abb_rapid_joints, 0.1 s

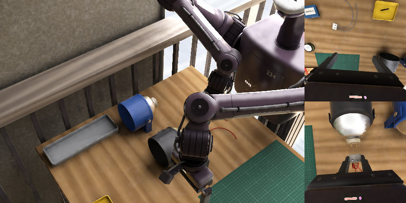R joints 133 20 -111 144 -64 2 28, 326 -70 76, 34 1 -94, 5 -100 0, 34. L joints 137 11 -138 68 -78 55 133, 575 168 237, 0 0 -100, 0 -100 0, 110. Torso joints 619. Base. Camera 921 504 1100, -38 -56 -74, -83 56 0
T_ROB_R: MoveAbsJ [133.4,20.1,-111.4,144.3,-64.2,2.2,28.2], vmax, fine, tool0;
T_ROB_R: g_MoveTo 33.9;
T_ROB_L: MoveAbsJ [137.2,10.9,-138.0,68.4,-77.9,55.1,133.0], vmax, fine, tool0;
T_ROB_L: g_MoveTo 110.0;
Set_torso [619.4];
Set_base [0.0,0.0,0.0];

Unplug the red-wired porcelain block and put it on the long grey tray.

T_ROB_R: MoveAbsJ [134.9,21.8,-110.1,144.3,-64.9,4.8,27.1], vmax, fine, tool0;
T_ROB_R: g_MoveTo 0.0;
